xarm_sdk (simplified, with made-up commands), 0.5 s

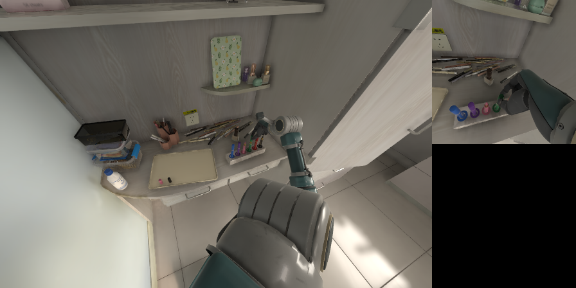R 264 -599 145, 35 19 -92, 47 -88 0, 1, tips 15 35 124, 16 56 125, 6 45 63, -10 43 56, -22 41 51. Base. Head -53 47. Camera 98 -69 658, 41 -54 -74, -80 -60 0
arm.set_servo_cartesian([264.2, -599.1, 145.2, 180.0, -23.6, 28.1])
arm.set_gripper_position(7)
arm.move_thumb(14.7, 34.8, 123.8)
arm.move_index(16.0, 56.2, 125.2)
arm.move_middle(6.4, 44.9, 62.7)
arm.move_ring(-10.4, 42.8, 56.4)
arm.move_little(-22.0, 41.4, 50.7)
base.move(0.0, 0.0, 0.0)
head.move(-52.9, 47.2)

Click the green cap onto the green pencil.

arm.set_servo_cartesian([263.7, -598.6, 132.7, 180.0, -23.6, 28.1])
arm.set_gripper_position(0)
arm.move_thumb(19.0, 62.8, 111.6)
arm.move_index(21.4, 29.1, 111.8)
arm.move_middle(6.3, 44.3, 63.3)
arm.move_ring(-10.7, 42.2, 56.2)
arm.move_little(-21.7, 41.4, 50.6)
